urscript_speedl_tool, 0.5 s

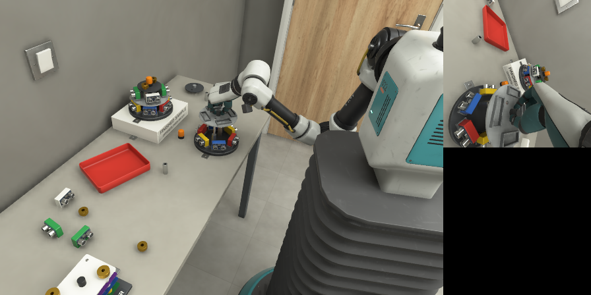R 37 601 946, 4 91 42, -100 0 8, 2, tips 15 36 124, 16 62 125, 7 45 63, -10 42 56, -22 41 51. Base. Camera 737, 5 63 78, 100 -7 0

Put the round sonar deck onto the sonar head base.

speedl(in_tool([0.007, -0.001, 0.014, 0.00, 0.00, 0.01]), a=5)
rq_move(255)
set_thumb([0.000, 0.000, 0.000])
set_index([0.000, 0.000, 0.000])
set_middle([0.000, 0.000, 0.000])
set_ring([0.000, 0.000, 0.000])
set_little([0.000, 0.000, 0.000])
set_base([0.000, 0.000, 0.000])
